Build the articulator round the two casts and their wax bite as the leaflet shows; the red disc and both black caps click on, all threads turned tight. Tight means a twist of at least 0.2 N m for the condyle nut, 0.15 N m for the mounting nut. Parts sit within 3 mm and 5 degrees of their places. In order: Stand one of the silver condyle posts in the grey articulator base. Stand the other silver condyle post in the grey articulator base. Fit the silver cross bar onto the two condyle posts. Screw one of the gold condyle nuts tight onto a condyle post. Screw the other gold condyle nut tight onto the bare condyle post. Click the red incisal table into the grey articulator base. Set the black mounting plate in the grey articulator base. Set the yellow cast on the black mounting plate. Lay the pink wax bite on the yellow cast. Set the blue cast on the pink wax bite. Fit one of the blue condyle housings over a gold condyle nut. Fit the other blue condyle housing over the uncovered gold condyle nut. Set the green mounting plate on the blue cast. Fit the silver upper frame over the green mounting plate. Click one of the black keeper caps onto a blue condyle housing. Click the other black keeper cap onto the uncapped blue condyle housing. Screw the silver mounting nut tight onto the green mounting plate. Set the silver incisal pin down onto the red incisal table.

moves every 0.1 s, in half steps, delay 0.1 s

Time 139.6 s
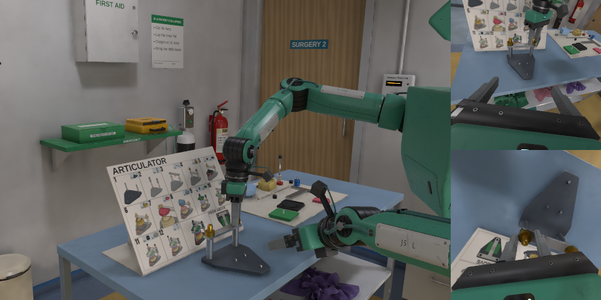C512 R510612532500600501486501401034e559521602 L541597466457550575587500550110e610551347

R502498503500398500500
R501498502500398500500
R503498500500398500500
R504498502502398499500e499506498
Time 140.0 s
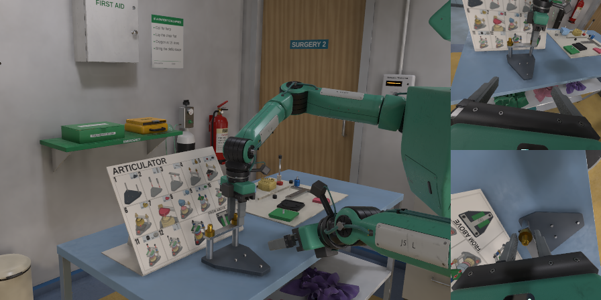C512 R510613532500600501567501426034e559524604 L541597466457550575587500550110e610551347

R501498502502398499500
R501498502500398500500
R503498500499398498500
R504498502499398498500
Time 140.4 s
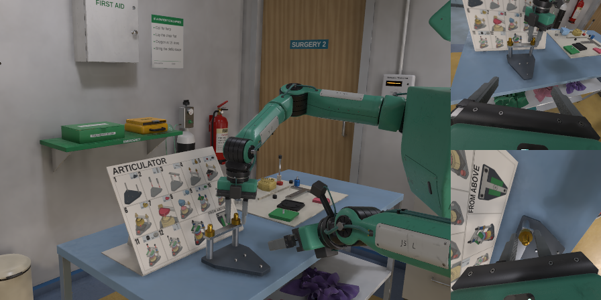C512 R511612532500600501600500495034e559526604 L541597466457550575587500550110e610551347

R502500503500398500500e499504498
R501498502502398499500
R503496500502396499500
R503500500500396500500
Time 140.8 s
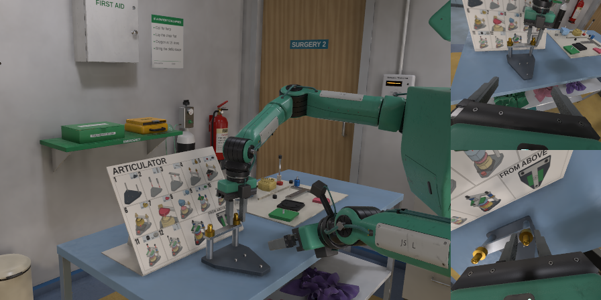C512 R510612532500600501574499567034e560527605 L541597466457550575587500550110e610551347

R502500503500398500500
R502498503502398499500
R501498502502398499500e498502494
R503498500500398500500
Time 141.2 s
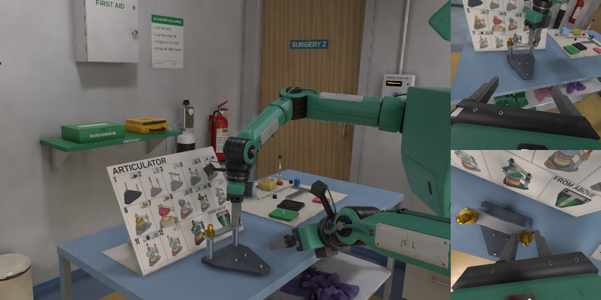C512 R511613532500600501504499600034e560529606 L541597466457550575587500550110e610551347

R503496500500406500500
R502496503500442500500
R502500503500480500500
hold
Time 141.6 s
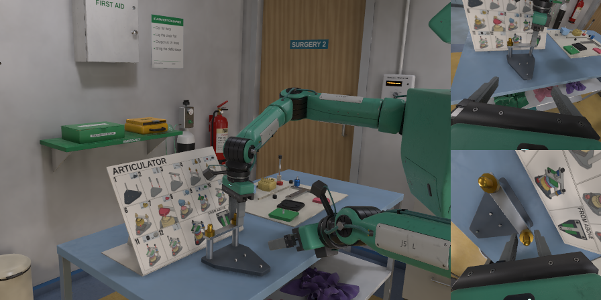C512 R511612532500600501452499588034e560530606 L541596466457550575587500550110e610551347

R503498500500500500465
hold
hold
hold
R503498500500508500500
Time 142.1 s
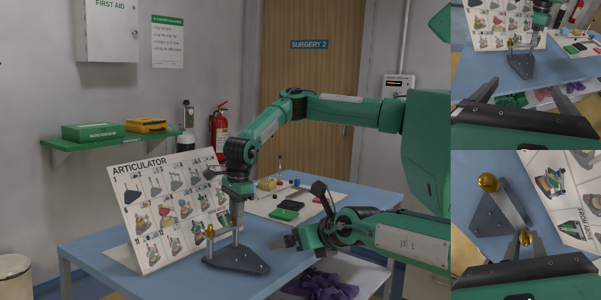C512 R510613532500600501451499587024e560530606 L540597466457550575587500550110e610551347

R503498500500544500500
R503498500498582501500
R503498500498600501500e497492495
R503498500498604501500
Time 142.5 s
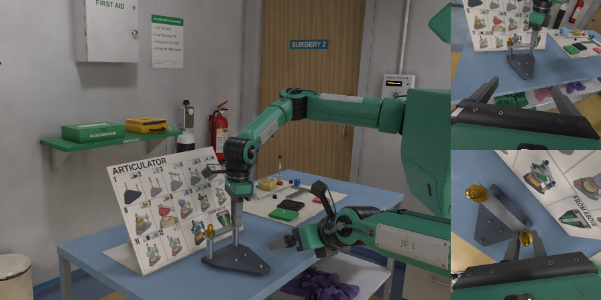C512 R511613532500600501481499598024e560530606 L541597466457550575587500550110e610551347

R503498500498602501500
R503498500498602501500
R503498500498602501500
R503498500500602503500e499494496
